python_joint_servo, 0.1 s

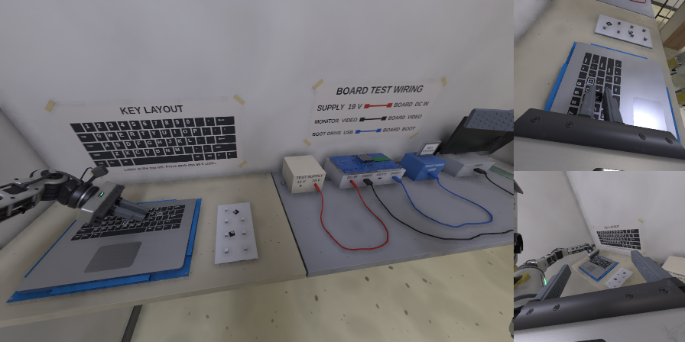R joints 17 44 69 144 -53 89 15, 228 -251 383, 62 79 -7, 78 -62 -11, 110. L joints 75 53 -91 60 -38 75 -98, 515 273 44, 0 -78 -63, -100 0 0, 15. Torso joints 396. Base. Camera 127 -13 437, 81 -12 -57, -15 -99 0
right.servo_j([0.289, 0.775, 1.196, 2.505, -0.924, 1.548, 0.269])
right.gripper.move(0.110)
left.servo_j([1.317, 0.928, -1.585, 1.047, -0.672, 1.316, -1.703])
left.gripper.move(0.015)
torso.move(0.396)
base.move(0.000, 0.000, 0.000)

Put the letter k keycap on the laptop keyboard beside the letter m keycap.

left.servo_j([1.300, 0.920, -1.583, 1.034, -0.671, 1.309, -1.718])
left.gripper.move(0.012)
